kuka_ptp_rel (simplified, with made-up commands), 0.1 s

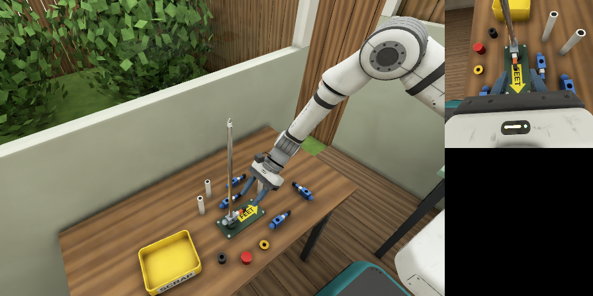R joints -20 59 101 82 42 31, 542 332 77, -6 68 -73, 100 7 -1, 47. Torso joints 529. Camera 174 643 751, 64 -37 -68, -52 -85 -3

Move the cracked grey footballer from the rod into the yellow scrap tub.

PTP_REL {A1 -1.69, A2 0.75, A3 -0.93, A4 1.15, A5 -0.66, A6 0.52}
